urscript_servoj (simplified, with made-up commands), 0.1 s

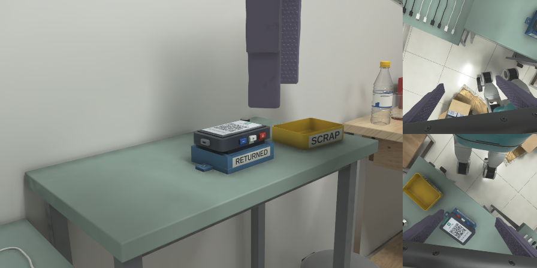R joints 122 18 -88 95 -58 98 -100, 372 -28 190, 0 0 -100, 0 100 0, 128. L joints -12 131 39 113 -45 92 -138, 342 278 202, 0 0 -100, 0 -100 0, 128. Torso joints 261. Base. Camera 284 671 257, 32 -91 -26, -95 -32 -3
right: servoj([2.1311, 0.3102, -1.5403, 1.6619, -1.0160, 1.7115, -1.7416])
right: rq_move(0)
left: servoj([-0.2121, 2.2811, 0.6741, 1.9694, -0.7903, 1.5990, -2.4075])
left: rq_move(0)
set_torso([0.261])
set_base([0.000, 0.000, 0.0000])

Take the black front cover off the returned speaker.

right: servoj([2.1305, 0.3094, -1.5406, 1.6610, -1.0161, 1.7119, -1.7420])
left: servoj([-0.2118, 2.2798, 0.6736, 1.9698, -0.7911, 1.5984, -2.4078])
set_base([0.000, 0.000, -0.1098])
